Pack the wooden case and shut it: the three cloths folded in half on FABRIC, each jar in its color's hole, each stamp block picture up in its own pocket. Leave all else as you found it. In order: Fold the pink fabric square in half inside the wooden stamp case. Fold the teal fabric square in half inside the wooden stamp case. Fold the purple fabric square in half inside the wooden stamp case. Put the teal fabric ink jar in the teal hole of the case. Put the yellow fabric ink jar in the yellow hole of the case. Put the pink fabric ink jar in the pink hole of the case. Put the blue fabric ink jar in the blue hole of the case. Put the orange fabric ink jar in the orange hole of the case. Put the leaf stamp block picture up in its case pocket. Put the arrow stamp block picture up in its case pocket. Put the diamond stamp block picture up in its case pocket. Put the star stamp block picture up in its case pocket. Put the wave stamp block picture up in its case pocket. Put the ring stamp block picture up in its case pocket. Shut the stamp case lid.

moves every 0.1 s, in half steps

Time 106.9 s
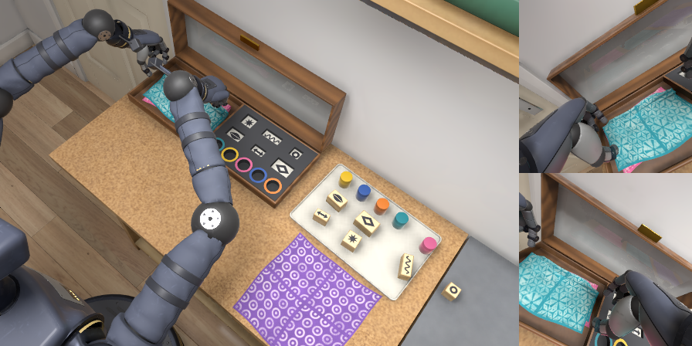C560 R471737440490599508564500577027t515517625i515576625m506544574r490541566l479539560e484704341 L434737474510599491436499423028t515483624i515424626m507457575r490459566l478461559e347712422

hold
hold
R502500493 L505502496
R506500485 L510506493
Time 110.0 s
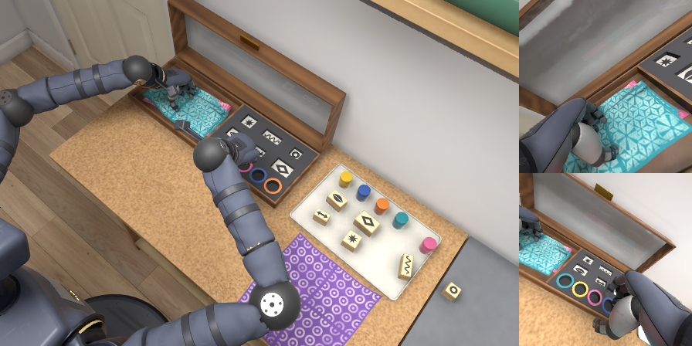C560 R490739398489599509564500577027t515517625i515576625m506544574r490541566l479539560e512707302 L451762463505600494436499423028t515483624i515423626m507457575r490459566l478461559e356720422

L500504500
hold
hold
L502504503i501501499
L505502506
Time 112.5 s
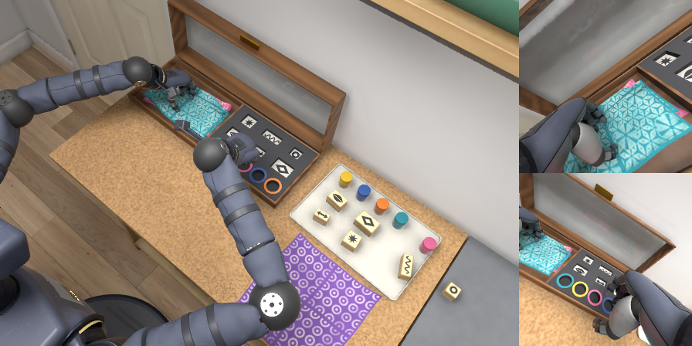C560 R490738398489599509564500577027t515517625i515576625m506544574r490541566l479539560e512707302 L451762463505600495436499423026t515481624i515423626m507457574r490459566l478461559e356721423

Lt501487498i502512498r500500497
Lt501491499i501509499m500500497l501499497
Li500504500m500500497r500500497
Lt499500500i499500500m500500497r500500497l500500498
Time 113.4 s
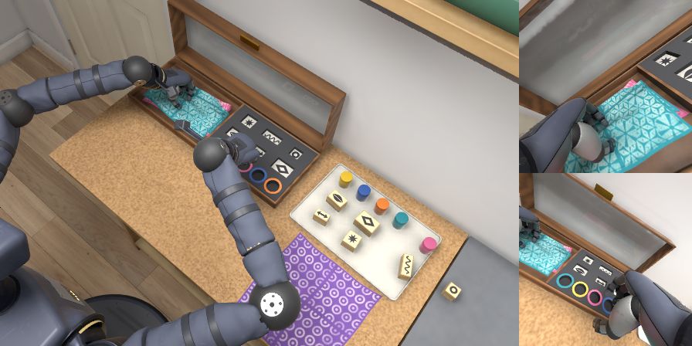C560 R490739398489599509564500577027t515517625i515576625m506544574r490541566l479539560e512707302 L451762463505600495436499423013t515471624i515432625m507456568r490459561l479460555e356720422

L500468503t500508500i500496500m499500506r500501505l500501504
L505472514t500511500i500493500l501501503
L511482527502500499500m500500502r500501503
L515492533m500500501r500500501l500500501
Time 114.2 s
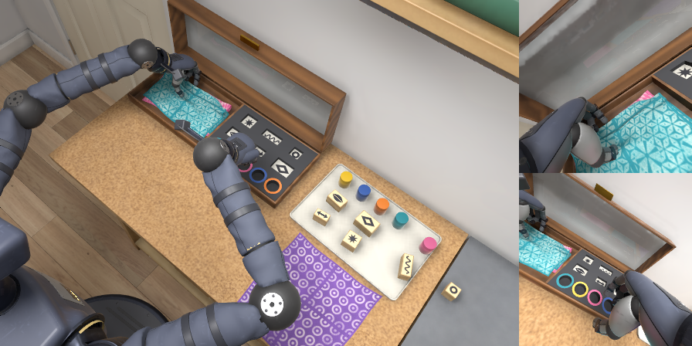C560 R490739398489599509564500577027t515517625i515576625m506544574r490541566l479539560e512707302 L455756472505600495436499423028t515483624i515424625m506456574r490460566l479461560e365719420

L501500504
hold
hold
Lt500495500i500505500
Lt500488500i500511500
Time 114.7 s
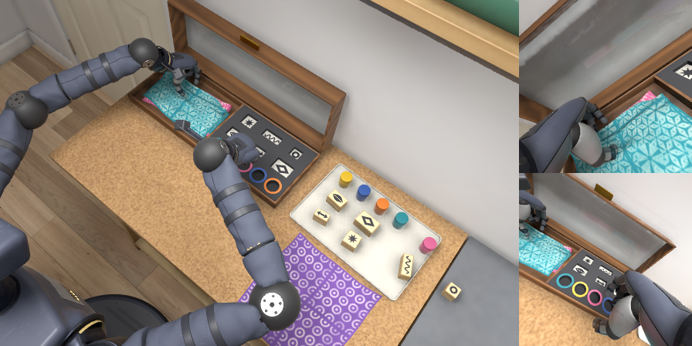C560 R490739398489599509564500577027t515517625i515576625m506544574r490541566l479539560e512707302 L455756473505600495436500423024t515480624i515427625m506456574r490460566l479461560e365719420

Lt500488500i500511500
Lt500489500i500511500
Lt500499499i500503499
Lt501493498i501509497m500500498r500500498l500500498
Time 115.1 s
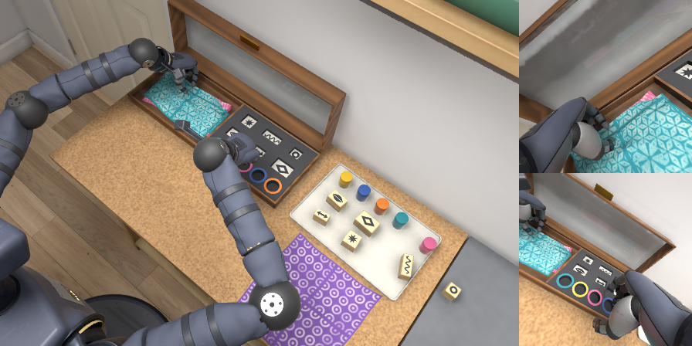C560 R490739398489599509564500577027t515517625i515576625m506544574r490541566l479539560e512707302 L455756473505600495436500423007t515469624i516438625m506456574r490460566l479461560e365719420

Lt500502500i500501500m500501500r499500500l501500500
Lt500495499i500506499m500500499r500500499l500500499
Lt500491498i501509498m500500497r500500497l500499498
Lt500499501i500499501m500500501r500500501l500500501
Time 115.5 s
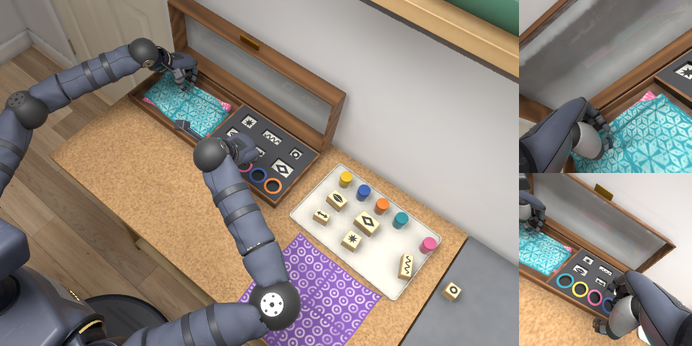C560 R490739398489599509564500577027t515517625i515576625m506544574r490541566l479539560e512707302 L455756473505600495436500423000t515463622i517446623m506456572r490460564l478460558e365719420

Lt500501501i500499501m500500501r500500501l500500501
Lt501496499i501504499m500500499r500499500l501500499
Lt500502501i499496501m500500501r500500501l500500501
Li499495501
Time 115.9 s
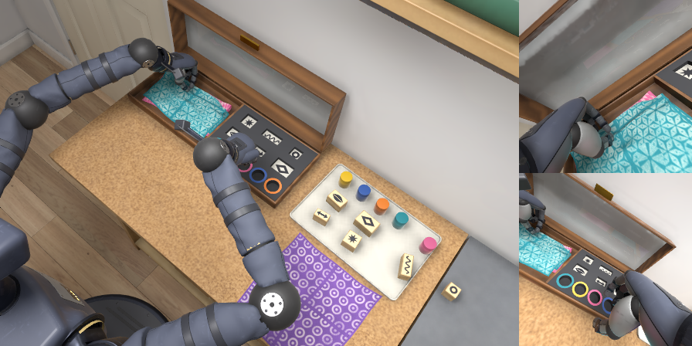C560 R490739398489599509564500577027t515517625i515576625m506544574r490541566l479539560e512707302 L455756473505600495436500423000t516464623i516444624m506457573r490460565l479461559e365719420

Lm500500502
hold
hold
L499506498
L499512498e496498501
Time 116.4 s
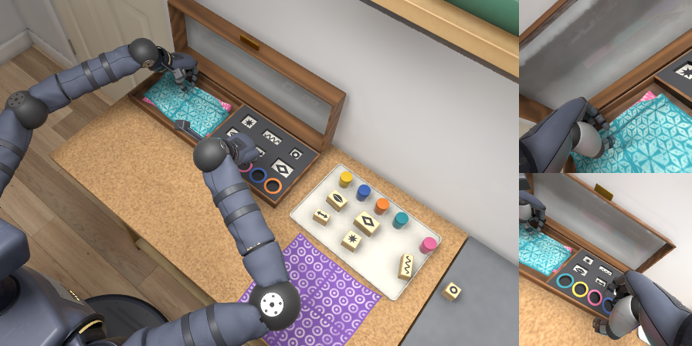C560 R490739398489599509564500577027t515517625i515576625m506544574r490541566l479539560e512707302 L455756473505600495436500423004t515467624i516440625m506457574r490460566l478461560e365719420

L499518498
L499518498
L498518497
L498514497
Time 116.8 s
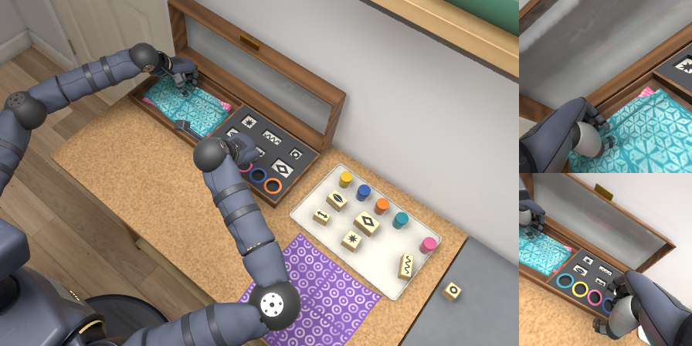C560 R490739398489599509564500577027t515517625i515576625m506544574r490541566l479539560e512707302 L454760472505600495436500423004t515467624i516440625m506457574r490460566l478461560e364720421

L499508498
L500502500
hold
hold
Lt500494500i500504500
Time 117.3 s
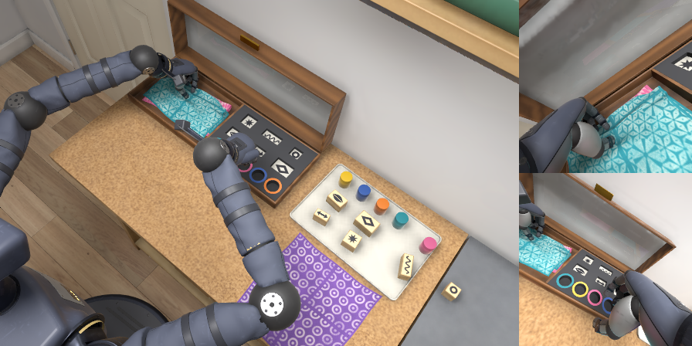C560 R490739398489599509564500577027t515517625i515576625m506544574r490541566l479539560e512707302 L454761472505600495436500423004t515467624i516440625m506457574r490460566l478461560e364721421

hold
Li501504500
Lt500495500i501505500
Lt500495500
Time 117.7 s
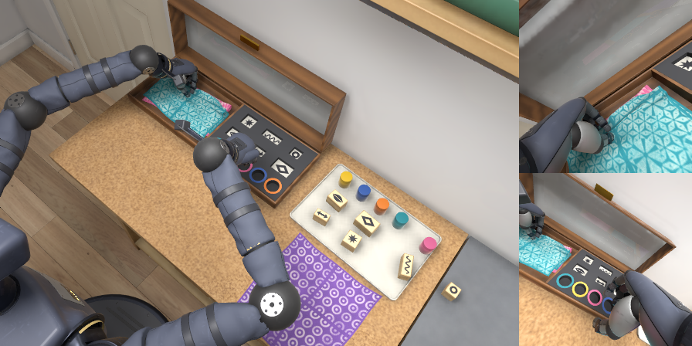C560 R490739398489599509564500577027t515517625i515576625m506544574r490541566l479539560e512707302 L454761472505600495436500423000t515460625i517445626m506457574r490460566l478461560e364721421

Lt499495500i500505500
Lt500493499i501506499
Li501507498
Lt500494499i500505499
Lt500491497i501510497m500500499r500500499l501500499
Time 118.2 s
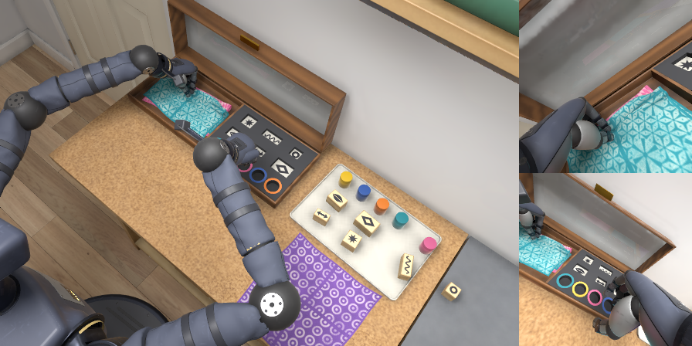C560 R490739398489599509564500577027t515517625i515576625m506544574r490541566l479539560e512707302 L454761472505600495436500423000t515460626i516445627m506457574r490460566l478461560e364721421

Lt501486495i502515495m500500497r500500497l501500497
Lt502483493i503518493
Li503517494m500500497r500500497l501500497
Lm500500497r500500497l501499497
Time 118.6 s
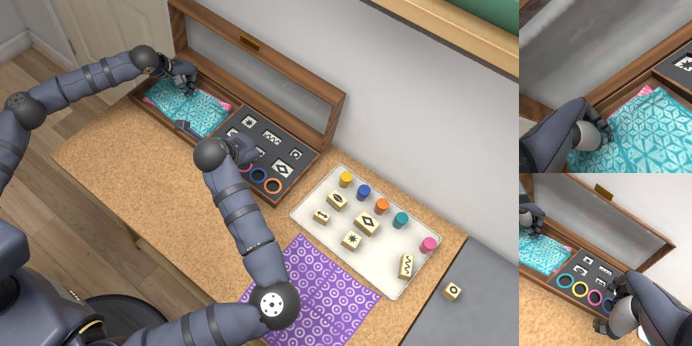C560 R490739398489599509564500577027t515517625i515576625m506544574r490541566l479539560e512707302 L454761472505600495436500423000t515461626i516446626m506457571r490460563l479461557e364721421

Lm500500497
Lm500500497r500500497l500500498
Lm500500497r500500497l500500498
Lm500500497l500500498
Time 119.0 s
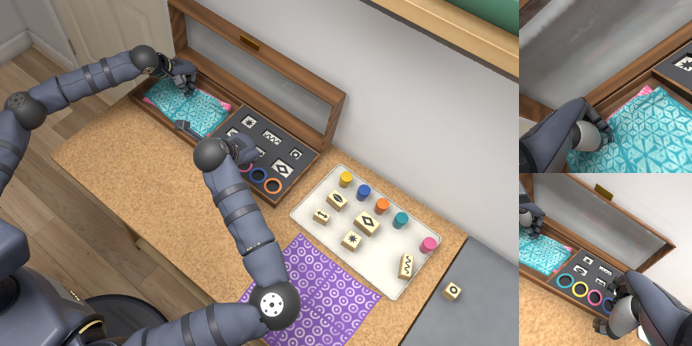C560 R490739398489599509564500577027t515517625i515576625m506544574r490541566l479539560e512707302 L454761472505600495436500423000t515461626i516447626m506456567r490460559l479460554e364721421

Lm500500497r500499497l500499498
Lm500500497l500499498
Lm500499498
Lm500499498r500499499l500499499
Lm500499499
Lr500498499
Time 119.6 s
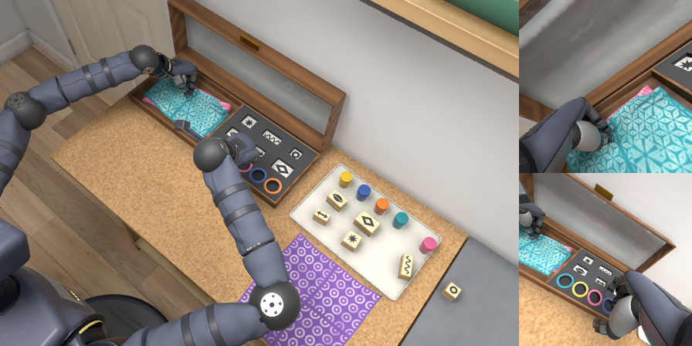C560 R490739398489599509564500577027t515517625i515576625m506544574r490541566l479539560e512707302 L454761472505600495436500423000t515461626i516447626m506455563r490458556l478458551e364721421

hold
hold
Lr499499500
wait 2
L501496502
L504492505
L506490508
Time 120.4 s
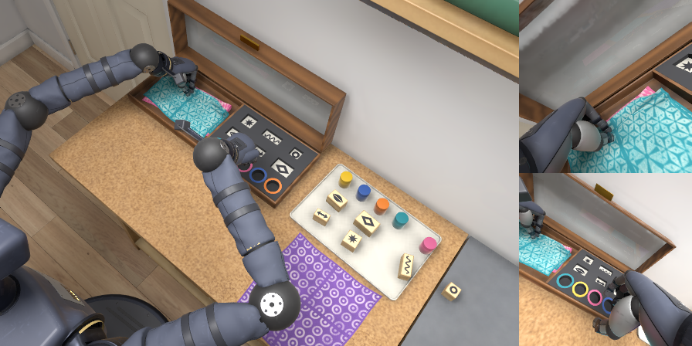C560 R490739399489599509564500577027t515517625i515576625m506544574r490541566l479539560e512707302 L455760473505600495436500423000t515461626i516447626m506455563r490457556l478458551e365720421

L508488507502498499500
L507490510
L508494511503500498500
L510500513
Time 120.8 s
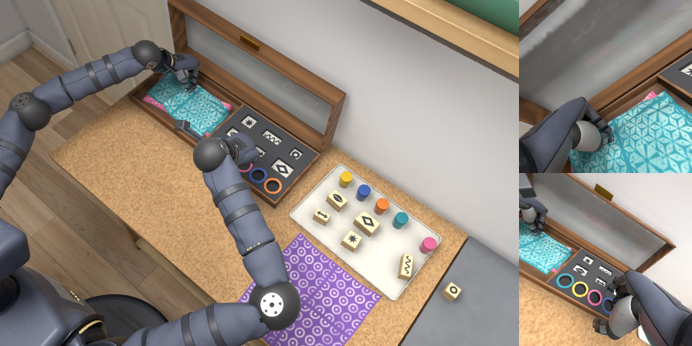C560 R490738398489599509564500577027t515517625i515576625m506544574r490541566l479539560e512707302 L456759475506600497436501423000t515461626i516447626m506455563r490457556l478458551e367720420

L511502512503500498500
L510502510503500498500
L508504511503500498500
L507504510503500498500
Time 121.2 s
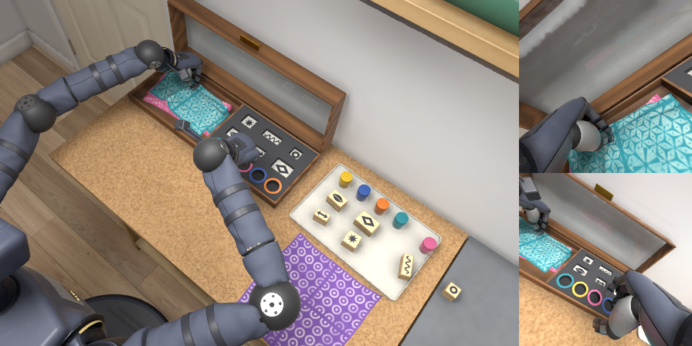C560 R490738398489599509564500577027t515517625i515576625m506544574r490541566l479539560e512707302 L459759478508600499436504423000t515462626i516447626m506455563r490457556l478458551e370721419

L506506508
L502504503502500499500
hold
hold
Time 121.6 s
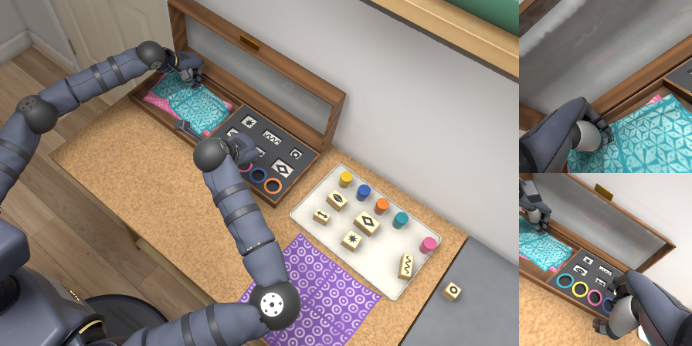C560 R490738398489599509564500577027t515517625i515576625m506544574r490541566l479539560e512707302 L459760478509600500436505423000t515462626i516447626m506455563r490457556l478458551e371721419

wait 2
Lt501489496i502509497m500500502r500501502l500501501
Lt501501498i500496499m500501507r501504504l500501503
Lt500510499i498484501m500501507r500502508l501503506
Lt500511499i498485499m500500506r500501507l501502507
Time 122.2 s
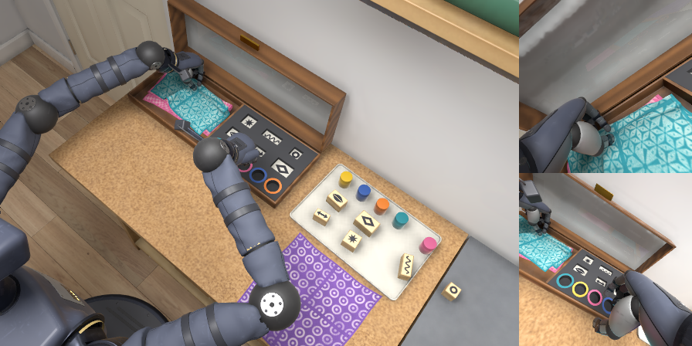C560 R490739398489599509564500577027t515517625i515576625m506544574r490541566l479539560e512707302 L459760478509600500436505423003t515466624i516440626m506456570r490460562l478461556e371721419

Lm500500502r500500505l501501505
Li500497499m500500502
Lt500501500m500500502r500500501
Lm500500502r500500501l500500501
Lm500500502
hold
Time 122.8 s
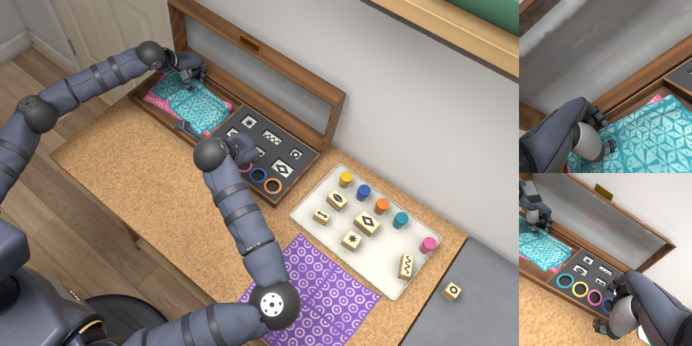C560 R490739398489599509564500577027t515517625i515576625m506544574r490541566l479539560e512707302 L459760478509600500436505423013t515473624i516433625m506456573r490460566l479461560e371721419

hold
L500492500t500509500i500491500m500500501
L500484500t500510500
L499474498
L498470497
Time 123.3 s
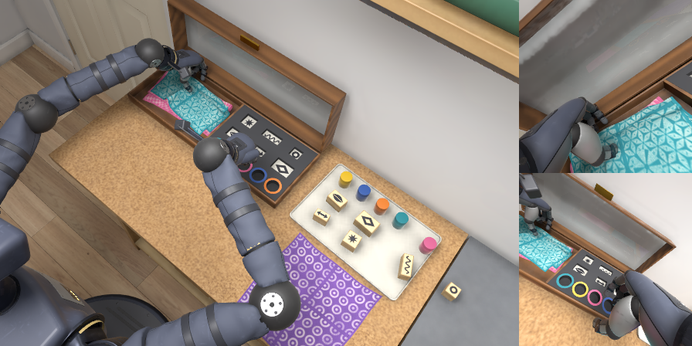C560 R490739398489599509564500577027t515517625i515576625m506544574r490541566l479539560e512707302 L459757478509600500436505423026t515482624i516425625m506456574r490460566l479461560e371720419

L496464491
L495464484499500498500
L491466469497500500500
L489468453494500499500e465474507
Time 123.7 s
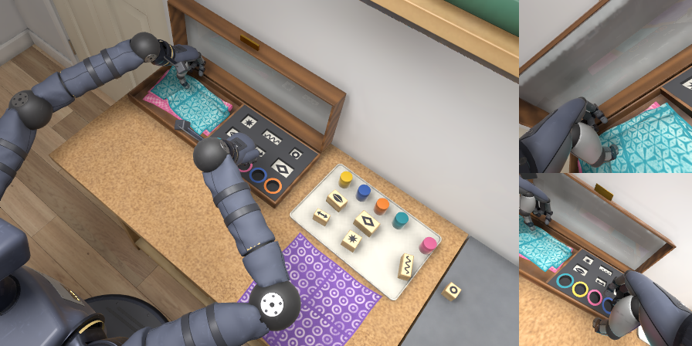C560 R490739399489599509564500577027t515517625i515576625m506544574r490541566l479539560e512707302 L458750475509600499436505423028t515483624i516424625m506456574r490460566l479461560e368717419

L485470441494500499500e456476508
L484470437494500499500
L484472437494500499500
L486472438494500499500
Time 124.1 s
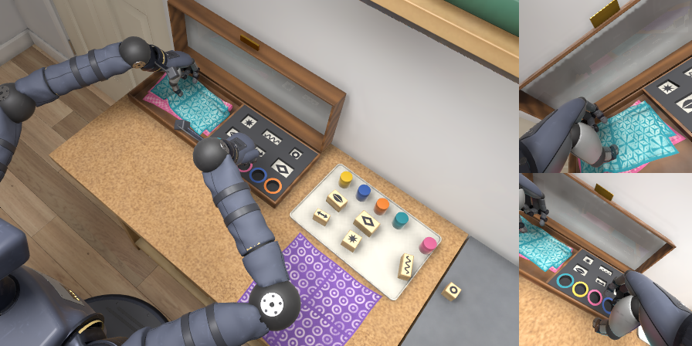C560 R490739398489599509564500577027t515517625i515576625m506544574r490541566l479539560e512707302 L455744461510599495437503423028t515483624i516424625m506456574r490460566l479461560e359713421

L486474445494502499500
L488476451494502499500
L490480460
L492484466497500500500
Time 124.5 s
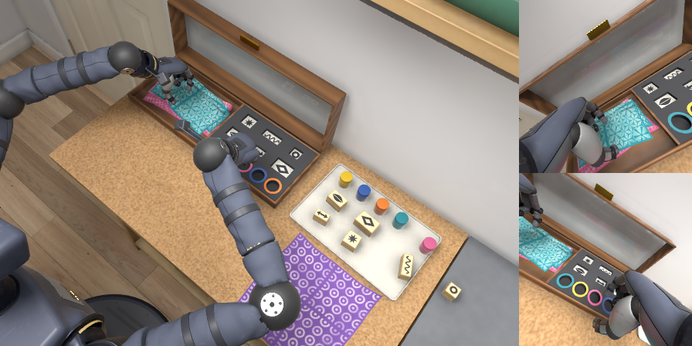C560 R490739398489599509564500577027t515517625i515576625m506544574r490541566l479539560e512707302 L453739452511599493436501423028t515483624i516424625m506456574r490460566l479461560e354710421

L495490476497500500500
L498494484e496490498
L498496491
hold
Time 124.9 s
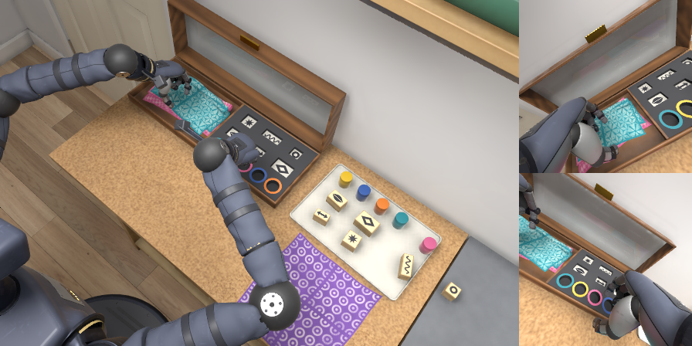C560 R490739398489599509564500577027t515517625i515576625m506544574r490541566l479539560e512707302 L452737447511599492436501423028t515483624i516424625m506456574r490460566l479461560e353709421

hold
hold
R498500507t500505500i500496500 L499502506t500495500i500503500
R495502516t500513500i500488500 L497502512t500487500i500511500
